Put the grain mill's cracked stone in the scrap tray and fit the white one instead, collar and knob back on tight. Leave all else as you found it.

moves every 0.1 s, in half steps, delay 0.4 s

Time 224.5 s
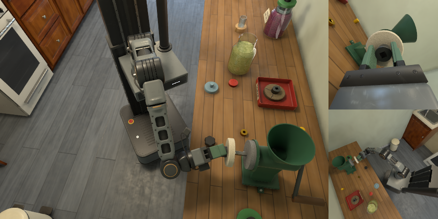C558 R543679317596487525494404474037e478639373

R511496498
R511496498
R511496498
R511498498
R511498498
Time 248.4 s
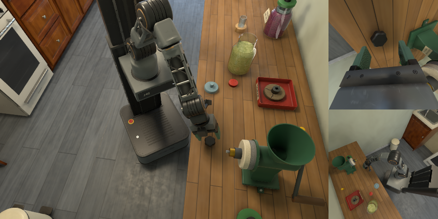C558 R536706342538590481591459489070e485605405

R504516498509500517500
R504520498512500524500
R504524498515500529500
R504524498517500531500
R504526498515500529500
R502526497512500527491
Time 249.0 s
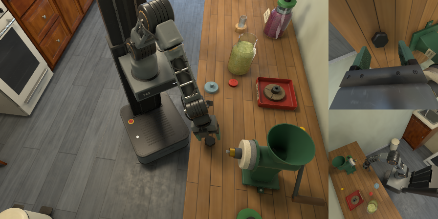C558 R537708342532593484593466488070e486606404

R501528498510500520500
R503528500506500512500
R503528500504500505500
R500524500
R499518502500500500500
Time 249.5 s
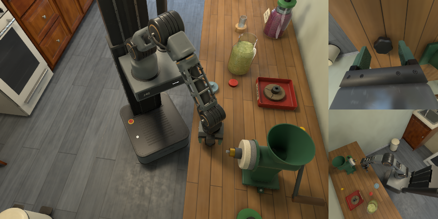C558 R538715341506600497599494485070e495615397

R500508500
R500504500
hold
hold
R500500500500500500474
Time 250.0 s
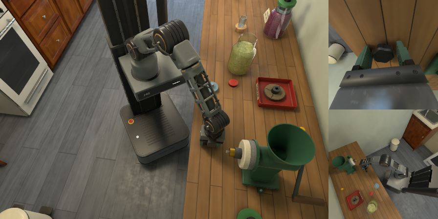C558 R538721341500600500599500485061e498620394

hold
hold
hold
hold
hold
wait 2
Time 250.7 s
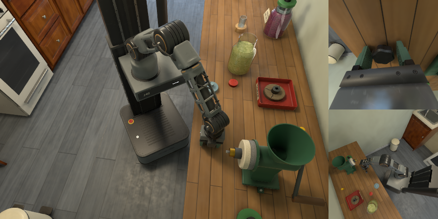C558 R538722341500600500599500485061e498620394

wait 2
R500496500498500496500
R503490500497500490500
R504478498497500480500
R504470495497500475500
R503468492496500469500
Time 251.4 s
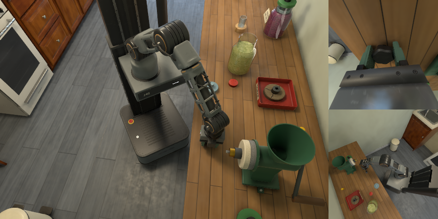C558 R538722341500600500599500485046e498620394

R503468490495500466500
R501466483495500464500
R498466476494500462500
R497466475495500461500
R498466476495500461500
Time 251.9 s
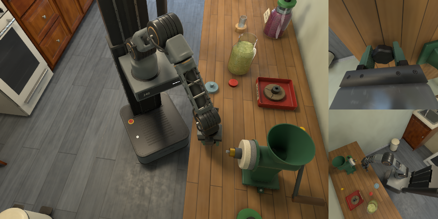C558 R539716340522598497596478485046e493615396

R498466476495500461500
R498466476494500462500
R497464475494500462500
R497464475495500461500
R497464475495500461500
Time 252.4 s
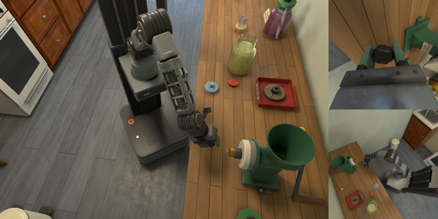C558 R539707334554584492583446487046e484611396

R497464475492500461500
R497464478494500462500
R495464476495500461500
R494464475495500461500
R494464475494500462500
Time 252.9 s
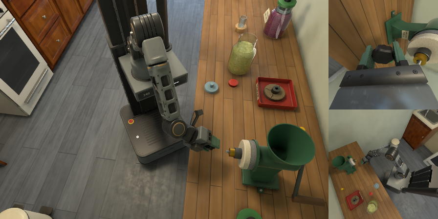C558 R538697328579560488559420491046e479611393

R493462477494502462500
R494464478494500462500
R497466478494500465500
R502472481496500469500
R508478486497500478500
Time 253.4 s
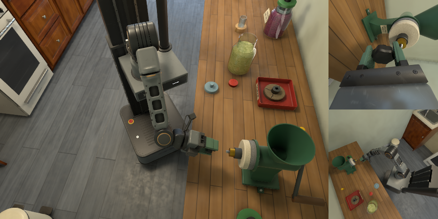C558 R536687321595528486528404496046e475615388

R514486488498500486500
R520494493
R522498497500500497500
R517498498
R510500497
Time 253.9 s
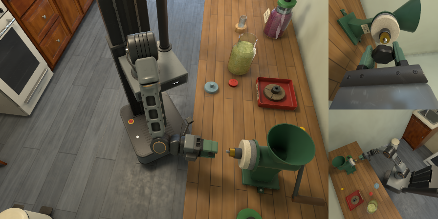C558 R537680316599501485501400500046e474620383

R506500499
hold
R500500500
hold
R500500500
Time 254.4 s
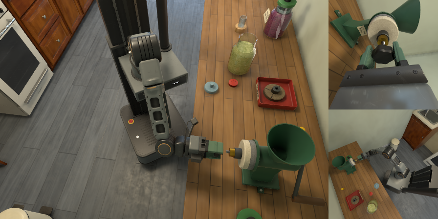C558 R541679315599499485499400500046e476622382

R506500499
R510500500
R511500498
R511498498
R511498498
R511500498
R511500498
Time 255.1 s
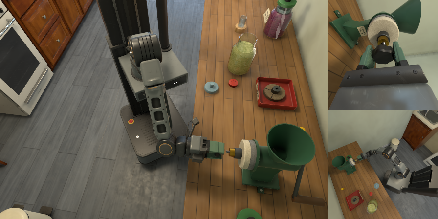C558 R542679315599499485499400500046e477622382

R511500498
R500500500
hold
hold
hold
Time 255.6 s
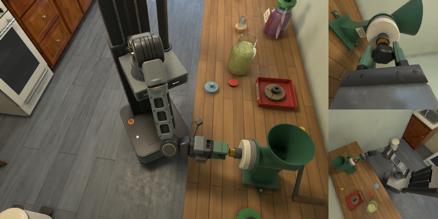C558 R545679315599499485499400500046e479623382

hold
hold
R502502501522500497500
R502502501548500494500
R502502501574500489500
R504502501591500486500
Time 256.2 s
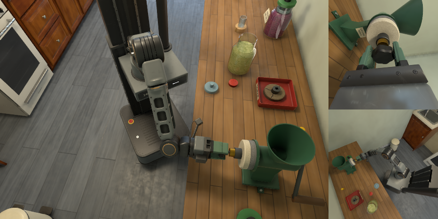C558 R545679315599499485499400500046e479623382

R504500501599500485500
R504500501601498484500
R503500502601498484500
R503500500602500485500
R503500500602498485500
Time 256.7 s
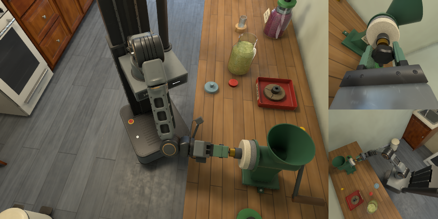C558 R545679315599499485492412453046e479623382

R503500500601498484500
R502500501601498484500
R502498501603498483500
R500498500603498483500
R500498500602498482500
